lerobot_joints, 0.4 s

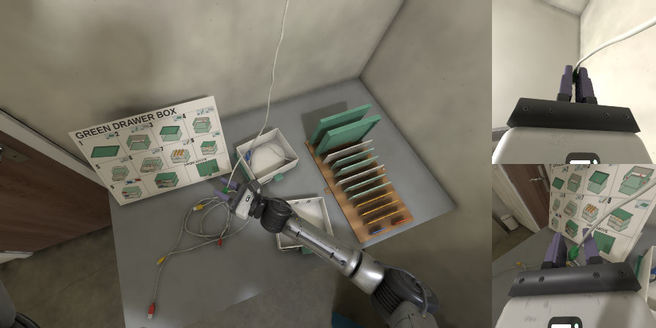R joints 34 19 -80 94 -14 8 -129, 391 145 172, 18 98 -2, 98 -18 0, 30. L joints 136 13 -76 45 65 -14 -121, 574 67 1153, 66 -46 59, 70 67 -26, 10. Torso joints 576. Base. Head 17 66. Camera 217 17 802, 39 12 -91, 29 -96 0
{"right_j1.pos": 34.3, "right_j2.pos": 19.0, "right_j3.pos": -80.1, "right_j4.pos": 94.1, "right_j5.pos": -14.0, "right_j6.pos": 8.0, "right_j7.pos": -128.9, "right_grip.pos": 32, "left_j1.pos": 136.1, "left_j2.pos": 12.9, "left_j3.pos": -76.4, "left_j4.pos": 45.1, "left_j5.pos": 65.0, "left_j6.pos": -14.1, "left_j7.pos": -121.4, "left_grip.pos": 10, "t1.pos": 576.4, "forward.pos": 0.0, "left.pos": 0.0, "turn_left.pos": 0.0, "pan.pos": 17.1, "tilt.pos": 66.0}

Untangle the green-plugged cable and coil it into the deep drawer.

{"right_j1.pos": 34.7, "right_j2.pos": 19.1, "right_j3.pos": -80.1, "right_j4.pos": 94.3, "right_j5.pos": -13.9, "right_j6.pos": 7.9, "right_j7.pos": -128.6, "right_grip.pos": 32, "left_j1.pos": 136.1, "left_j2.pos": 12.9, "left_j3.pos": -76.4, "left_j4.pos": 45.1, "left_j5.pos": 65.1, "left_j6.pos": -14.1, "left_j7.pos": -121.5, "left_grip.pos": 0, "t1.pos": 576.4, "forward.pos": 0.1, "left.pos": -0.1, "turn_left.pos": 0.0, "pan.pos": 17.1, "tilt.pos": 66.0}
